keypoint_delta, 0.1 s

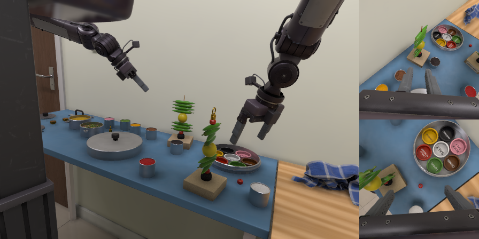R 221 208 599, -17 95 27, 87 1 50, 106. L -131 119 859, 67 72 17, 24 1 -97, 25. Base. Camera 1188, 2 27 96, 100 -7 0

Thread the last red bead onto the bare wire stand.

R502547499500499495492497508 L500500499 B500500500
